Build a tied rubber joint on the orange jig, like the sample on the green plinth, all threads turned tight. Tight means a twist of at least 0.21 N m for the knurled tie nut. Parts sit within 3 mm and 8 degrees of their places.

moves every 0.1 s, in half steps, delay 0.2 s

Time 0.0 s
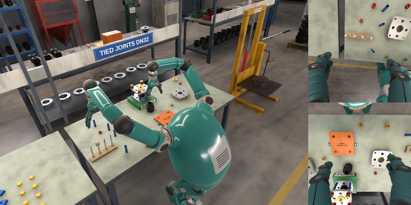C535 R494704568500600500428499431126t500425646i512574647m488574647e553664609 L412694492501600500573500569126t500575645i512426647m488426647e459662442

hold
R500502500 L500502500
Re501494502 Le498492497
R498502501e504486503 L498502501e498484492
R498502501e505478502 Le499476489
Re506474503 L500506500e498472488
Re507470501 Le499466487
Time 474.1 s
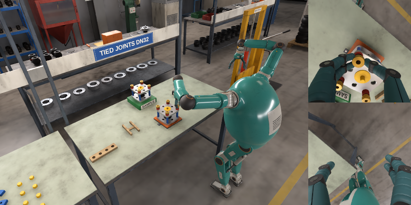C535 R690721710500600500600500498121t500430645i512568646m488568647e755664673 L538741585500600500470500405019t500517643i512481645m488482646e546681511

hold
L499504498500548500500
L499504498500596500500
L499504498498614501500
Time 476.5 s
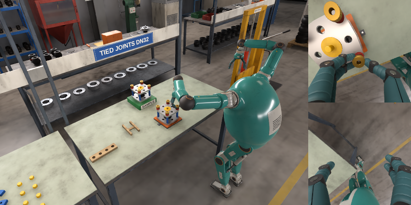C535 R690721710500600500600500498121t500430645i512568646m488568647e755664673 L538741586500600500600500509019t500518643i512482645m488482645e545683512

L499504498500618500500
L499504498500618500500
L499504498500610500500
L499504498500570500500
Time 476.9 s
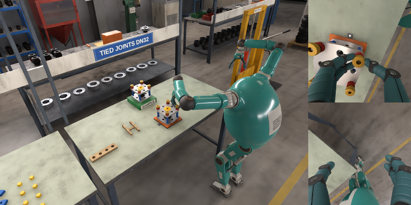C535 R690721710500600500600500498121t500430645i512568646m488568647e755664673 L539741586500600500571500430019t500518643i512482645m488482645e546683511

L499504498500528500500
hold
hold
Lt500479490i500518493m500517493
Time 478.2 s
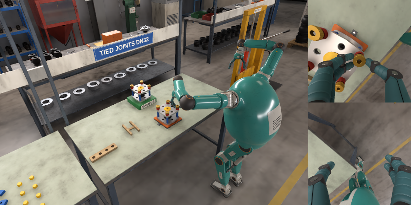C535 R690722710500600500600500498121t500430645i512568646m488568647e755664673 L538741585500600500597500477026t500522644i512479646m488479646e546682511

L497500502500384500500
L498500501502384499500
L498500501501384497500
L498500501499384498500
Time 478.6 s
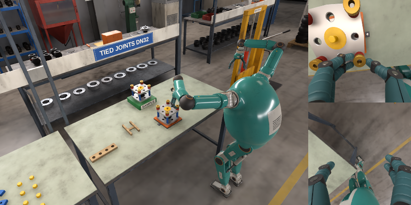C535 R690721710500600500600500498121t500430645i512568646m488568647e754664673 L538741586500600500581501559026t500522644i512479646m488479646e546682511

L498500501499384498500t500498499
L497500499500384500500
L499500498500384500500
L499502498499384498500
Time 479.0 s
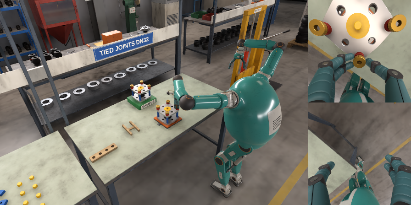C535 R690721710500600500600500498121t500430645i512568646m488568647e755664673 L538741586500600500508500600026t500522644i512479646m488479646e545682512

L499502498499384498500
L499500498500384500500
L499500498500384500500
L499500498499384498500t500499500
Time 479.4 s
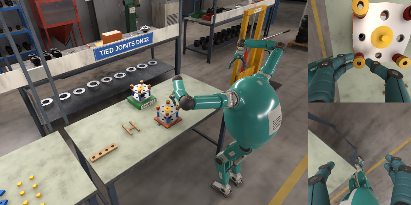C535 R690721710500600500600500498121t500430645i512568646m488568647e755664673 L538741586500600500430500571025t500521643i512479646m488479646e545682511

L499500498499384498500
L500500500500386500500t500500501
L500500500500384500500
L501500497502384499500t500501502i500502501m500499501
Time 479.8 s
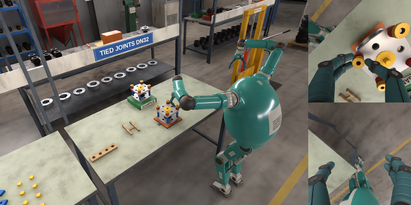C535 R690721710500600500600500498121t500430645i512568646m488568647e755664673 L538741585500600500400500493025t500520643i512479646m488478646e546682511

L501500497502384499500t500499502i500499501m500498501
L500500500499392498500t500502501i500498501m500499501
L500500500499430498500t500494498i500505498m500506498
L500500500500478500500t500482492i500515495m500516495e503492501
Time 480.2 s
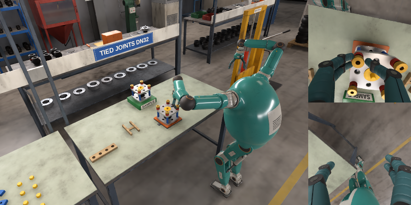C535 R690721710500600500600500498121t500430645i512568646m488568647e755664673 L538741585500600500440500420026t500521645i512479646m488477647e546682510

L500500500500540500500t500470485i500525490m500526490
L498500501501590502500i500524491
L498500501501612502500t500478490i500520493m500518494
L500498500500616500500t500483492i500517494m500514495
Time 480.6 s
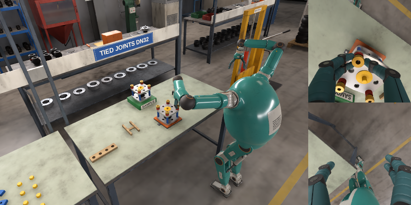C535 R690721710500600500600500498121t500430645i512568646m488568647e755664673 L538741585500600500455500411019t500517644i512480646m488481645e546681511

L500498500498618501500t500484493i500516495m500513496
L500500500499618503500t500483493
L500500500501616502500t500481492i500517494m500515495
L500500500500616500500t500480491i500519493m500517494
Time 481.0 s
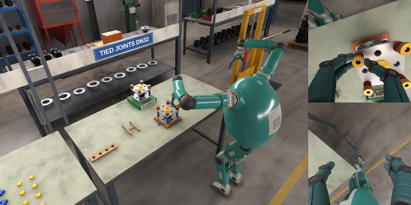C535 R690721710500600500600500498121t500430645i512568646m488568647e755664673 L538741586500600500403500474019t500517644i512480646m488481646e546682511

L500500500498616501500t500479490
L502500499499616503500t500480491i500517494m500515495
L501500497501616502500t500481492
L501500497500618500500t500482492i500516494m500514495
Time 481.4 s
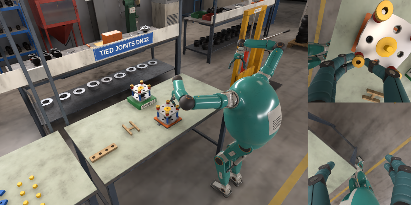C535 R690721710500600500600500498121t500430645i512568646m488568647e755664673 L538741586500600500418500557019t500517644i512481646m488482646e545683512

L501500497500616500500m500513495
L501500497501616502500t500483493i500514495m500512496
L501500497501616502500e503492498
L501500497499616503500t500484493
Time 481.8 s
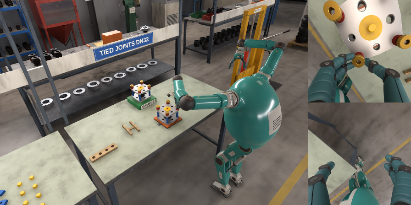C535 R690722710500600500600500498121t500430645i512568646m488568647e755664673 L538741586501600500489500599019t500518644i512481646m488482646e545683512

L501500497499618503500i500513495m500511496
L500500496501616502500
L498500497500616500500
L498500497500616500500
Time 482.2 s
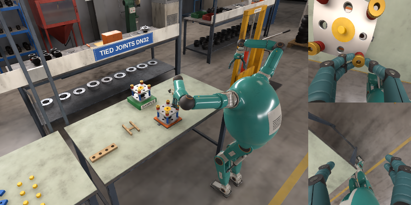C535 R690721710500600500600500498121t500430645i512568646m488568647e755664673 L539741586500600500569500573019t500518644i512481646m488482646e545682512

L498500497501616502500
L498500497501616502500
L499500498499616503500
L497500499499616503500
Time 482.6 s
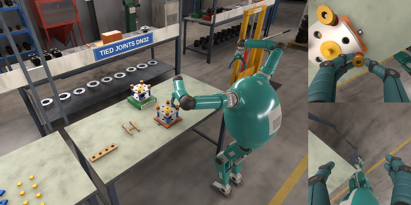C535 R690722710500600500600500498121t500430645i512568646m488568647e755664673 L539741586500600500600500495020t500518644i512481646m488482646e546682511

L497500499500616500500
L496500497500608500500
L499500498500568500500
L500500500500526500500
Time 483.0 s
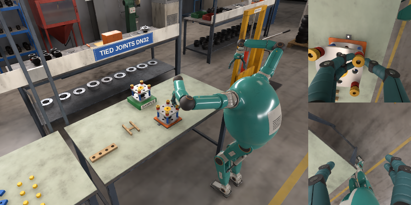C535 R690721710500600500600500498121t500430645i512568646m488568647e755664673 L538741585500600500561500421019t500518644i512481646m488482646e546683511

L500500500
hold
Lt500487495i500511496m500509497
L499500498500502500500t500496498i500504499m500503499
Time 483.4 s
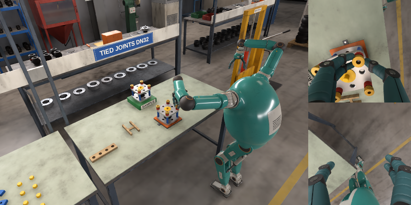C535 R690721710500600500600500498121t500430645i512568646m488568647e755664673 L538741585500600500535500406020t500518644i512481646m488482646e546683511

L500500500500496500500t500501500i500499500m500499500
L500500500500454500500t500502500i500498500m500498500
L500500500500410500500t500503500i500497500m500497500
L500500500500388500500t500503500i500497500m500497500
L501500502500384500500m500498500
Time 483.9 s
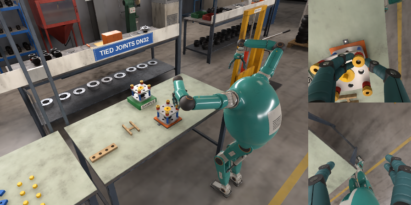C535 R690721710500600500600500498121t500430645i512568646m488568647e755664673 L538741585500600500547500411023t500520645i512479646m488480646e546683511

L502500503499384498500i500499500e500494500
L501500502501384497500
L499498503500384500500t500501500m500499500
L500502500500384500500
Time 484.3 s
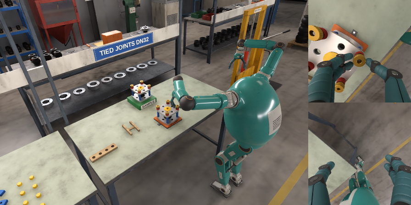C535 R690721710500600500600500498121t500430645i512568646m488568647e755664673 L538741585500600500597500476029t500522645i512476646m488478646e546682511

L499500503500384500500t500501500
L498500501499384498500
L498500501499384498500
L498500501500384500500
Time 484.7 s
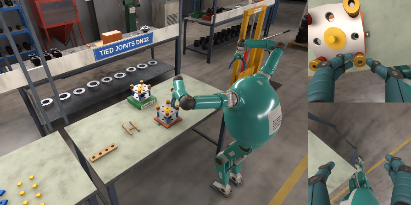C535 R690721710500600500600500498121t500430645i512568646m488568647e755664673 L538741586500600500581500558030t500524645i512476646m488477646e546682511

L498500501500384500500
L500500500500386500500
L500500500500384500500t500501500
L499500498500384500500m500499500
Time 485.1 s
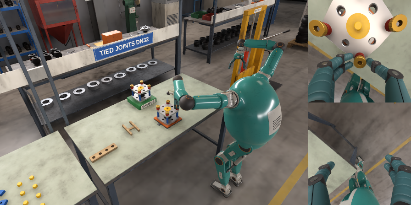C535 R690721710500600500600500498121t500430645i512568646m488568647e755664673 L538741586500600500509500600031t500524645i512476646m488477646e545682512

L497500499501384497500
L497500499501384497500
L499500498500384500500i500499500
L499500498500384500500
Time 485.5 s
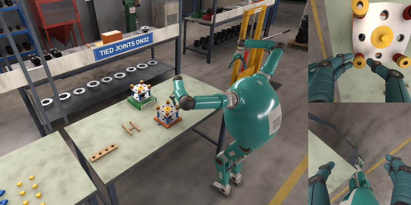C535 R690721710500600500600500498121t500430645i512568646m488568647e755664673 L538741586500600500431500572032t500525645i512476646m488476646e545682511

L502500499499384498500
L502500499499384498500t500501500
L500500500500384500500
L499500498500384500500t500497500i500504500m500503500
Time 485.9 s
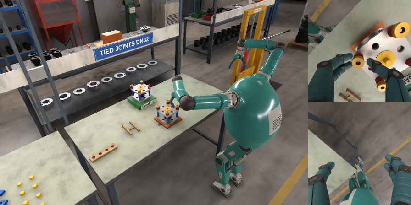C535 R690721710500600500600500498121t500430645i512568646m488568647e755664673 L538741585500600500400500494032t500525645i512475646m488476646e546682511

L501500497499384498500i500505500m500504500
L502500499501392497500e503492498
L502500499500430500500t500497501i500499500m500504500
L500500500500478500500t500497501i500499500m500499500
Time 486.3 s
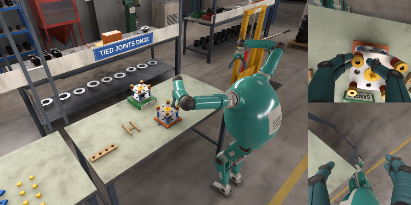C535 R690721710500600500600500498121t500430645i512568646m488568647e755664673 L538741585500600500439500420029t500524645i512478646m488477646e546682511

L498502501500540500500t500501500i500501500m500501500
L498500501501590502500t500493497i500508498m500506498
L498500501501612502500t500483493i500516495m500515495
L500500500500616500500t500474487i500523491m500522491
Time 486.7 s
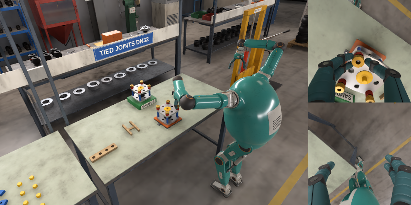C535 R690721710500600500600500498121t500430645i512568646m488568647e755664673 L538741585500600500455500411026t500521646i512478647m488478646e546682511

L500500500498616501500t500474486i500524490m500522491
L500500500499616503500t500475487i500524490
L500498500501616502500t500477489i500523491m500520492
L499498498500616500500t500478490i500522492m500519493
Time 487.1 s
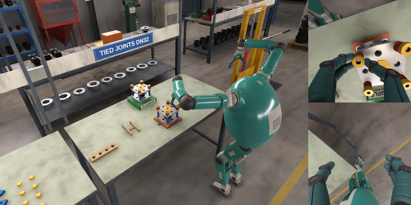C535 R690722710500600500600500498121t500430645i512568646m488568647e755664673 L538741586500600500403500474019t500517644i512481646m488482645e546682511

L499500498500618500500i500521492m500518493
L501500497501618502500t500479490i500520492
L501500497501616502500t500480491i500519493m500516494
L501500497499616503500i500518493e501496502
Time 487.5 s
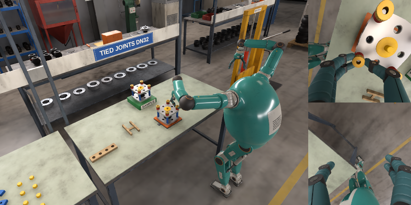C535 R690721710500600500600500498121t500430645i512568646m488568647e755664673 L538741586501600500418501557019t500518644i512481646m488482645e545683512

L499500498499616503500t500481492m500515495
L499500498501616502500i500517494m500514495
L501500497501616502500t500482492
L501500497501616502500i500516494m500513495
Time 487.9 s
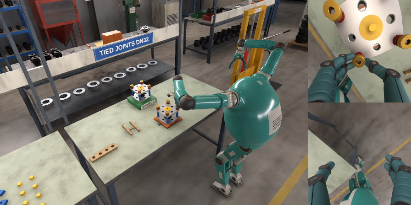C535 R690722710500600500600500498121t500430645i512568646m488568647e755664673 L538741586500600500490500599019t500518644i512481646m488483645e545683512

L499500498500616500500t500483493m500513496
L499500498500616500500i500515495m500512496
L499500498501616502500
L498500497501616502500
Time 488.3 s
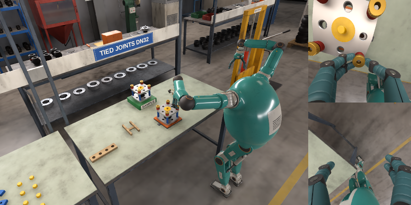C535 R690721710500600500600500498121t500430645i512568646m488568647e755664673 L538742586500600500569500573019t500518644i512481646m488483646e545683511

L498500497501616502500t500484494i500514495m500511496
L499500498501616502500t500485494
L499500498499618503500m500510496e502494499
L499500498498616501500i500513495
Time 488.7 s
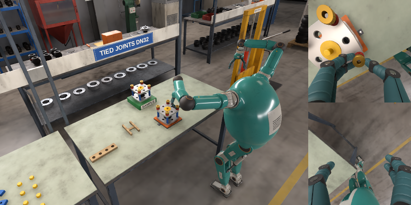C535 R690721710500600500600500498121t500430645i512568646m488568647e755664673 L538742585500600500600500496019t500518644i512481646m488483646e546683511

L497500499500616500500
L497500499500608500500
L499500498501570502500
hold
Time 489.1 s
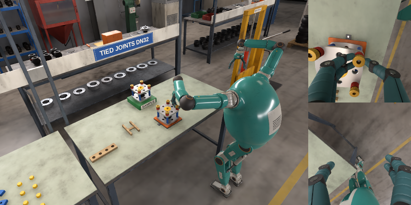C535 R690721710500600500600500498121t500430645i512568646m488568647e755664673 L538742585500600500562500421020t500519644i512481646m488483646e546682511

L499500498500504500500
hold
L500500500
Lt500488496i500511497m500508498
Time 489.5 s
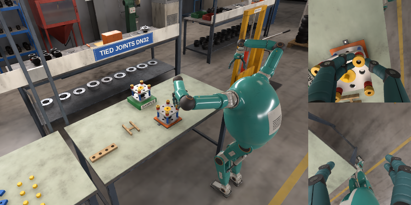C535 R690721710500600500600500498121t500430645i512568646m488568647e755664673 L538742585500600500535500406020t500518644i512481646m488483646e546682511

L500500500500502500500t500496499i500504499m500503499
L500500500500496500500t500501500i500499500m500499500
L500500500500456500500t500502500i500498500m500498500
L500500500500410500500t500503500i500497500m500497500
L500500500499388498500t500503500i500497500m500497500
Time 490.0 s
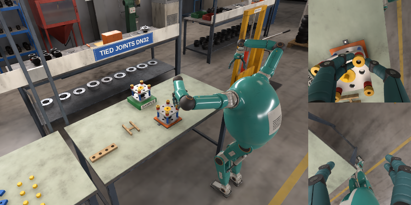C535 R690721710500600500600500498121t500430645i512568646m488568647e755664673 L538742585500600500539500408022t500520645i512480647m488481646e546682511

L501500502501384497500
L501500502502384499500m500498500
L501500502500384500500t500502500m500498500
L501500502499384498500
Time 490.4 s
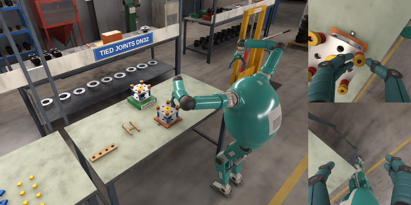C535 R690721710500600500600500498121t500430645i512568646m488568647e755664673 L538742585500600500594500466028t500523645i512477647m488478646e546683511

L501500502499384498500
L499500503500384500500m500499500
L498500501500384500500t500501501i500499500e501496502
L500500500499384498500
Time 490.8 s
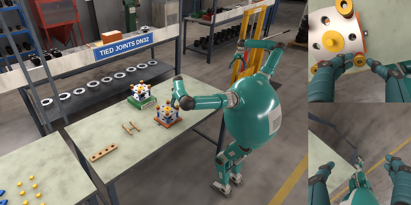C535 R690721710500600500600500498121t500430645i512568646m488568647e755664673 L538741586500600500587500549031t500525645i512476647m488477646e545683511

L498500501500384500500
L498500501500384500500
L498500501500384500500
L500500500501384497500
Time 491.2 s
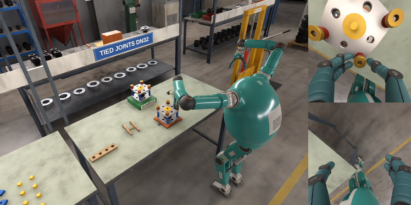C535 R690721710500600500600500498121t500430645i512568646m488568647e755664673 L538742586500600500520500598033t500525646i512475647m488476646e545683512

L499500498501384497500
L499500498500384500500
L497500499500384500500
L499500498499384498500
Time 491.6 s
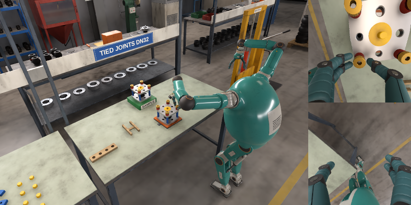C535 R690721710500600500600500498121t500430645i512568646m488568647e755664673 L538742586500600500439500579033t500525646i512475647m488476646e546683511

L499500498499384498500
L499500498499384498500
L499500498500384500500
L502500499500384500500e503492498
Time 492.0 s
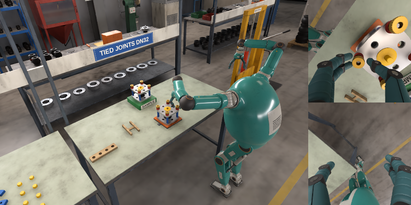C535 R690721710500600500600500498121t500430645i512568646m488568647e755664673 L538742585500600500400500505033t500525646i512475647m488476646e546683511

L502500499500384500500t500495500i500505500m500504501
L502500499499384498500t500494500i500506500
L501502497499390498500t500494500m500505500
L500500500500428500500t500497499i500503499m500502499
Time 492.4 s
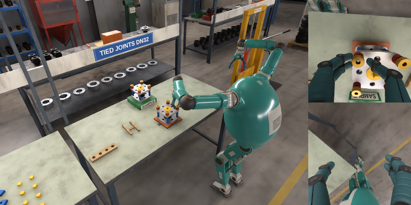C535 R690721710500600500600500498121t500430645i512568646m488568647e755664673 L538741585500600500431500428029t500523646i512477647m488477647e546682511

L500500500500480500500t500491496i500507497m500508497
L498500501500542500500m500507497
L497500499500590500500
L497498499501612502500t500488495i500511496m500510497
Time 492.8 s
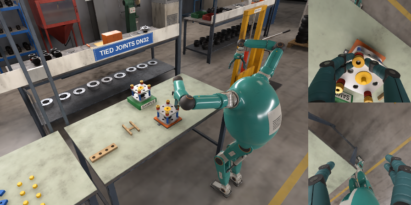C535 R690721710500600500600500498121t500430645i512568646m488568647e755664673 L538742585500600500462500408022t500519645i512480646m488480646e546682511

L498498501501616502500t500485494i500513495m500512496
L500498500500616500500i500514495m500513496
L500498500500616500500t500483493i500516495m500514495
L500498500501616502500t500482492m500515495
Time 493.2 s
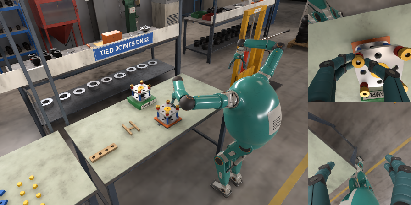C535 R690721710500600500600500498121t500430645i512568646m488568647e755664673 L538742585500600500407500464020t500518644i512480646m488481646e546682511

L500498500501616502500t500481492i500517494m500516495
L500498500499616503500t500482492i500516494m500515495
L502498499499616503500t500483493i500515495m500514496
L502498499498618501500e501494502
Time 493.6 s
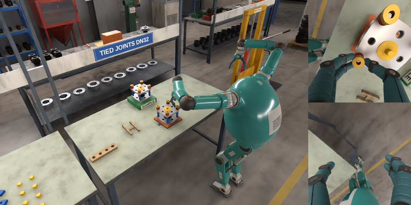C535 R690721710500600500600500498121t500430645i512568646m488568647e755664673 L538742586500600500412500547020t500518644i512481646m488481646e546683511

L502498499500618500500t500484493i500513495m500512496
L502498499501616502500t500485494i500512496m500510496
L501500497501616502500t500487495i500511496m500509497
L501500497500616500500i500510496
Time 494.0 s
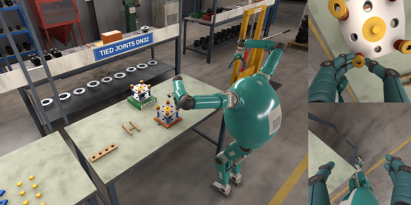C535 R690722710500600500600500498121t500430645i512568646m488568647e755665673 L538742586500600500479500598020t500518645i512482646m488482646e545682512

L501498497498616501500t500488495m500508497
L501498497499616503500i500509497
L501500497501616502500
L500498496500616500500
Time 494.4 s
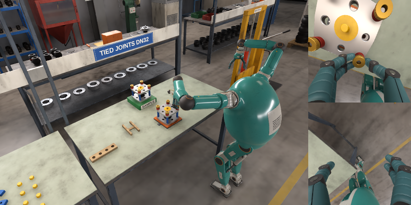C535 R690722710500600500600500498121t500430645i512568646m488568647e755664673 L538742586500600500560500580020t500519645i512482646m488482646e545683512

L500498496500616500500t500486494i500510496
L499500498501616502500
L498498497501616502500
L498498497501616502500t500485494i500511496m500510497
